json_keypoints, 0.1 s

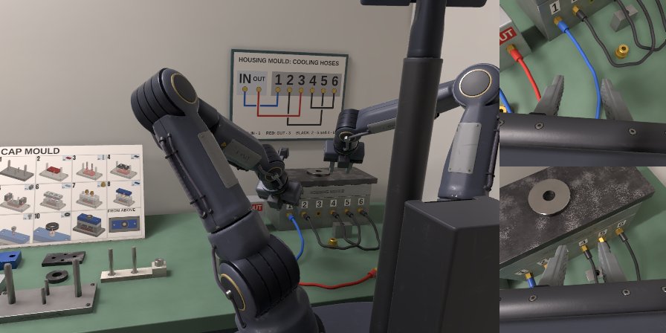R 542 -198 227, 65 -28 -70, -39 -92 0, 38. L 432 9 150, 51 -47 -72, -68 -73 -1, 46. Base. Camera -525 389 526, 93 -26 -25, -26 -97 4
{"right": {"points": [463.6, -164.7, 311.3, 553.6, -171.8, 227.0, 530.7, -225.2, 227.1]}, "left": {"points": [370.7, 66.0, 235.9, 409.7, -15.0, 149.6, 455.1, 33.5, 150.3]}, "base": [0.0, 0.0, 0.000]}

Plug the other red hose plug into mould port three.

{"right": {"points": [488.5, -196.9, 327.6, 577.8, -208.6, 243.2, 552.2, -260.8, 243.3]}, "left": {"points": [348.7, 26.3, 224.4, 379.6, -58.0, 138.1, 429.5, -14.1, 138.7]}, "base": [-0.1, 0.0, 0.000]}
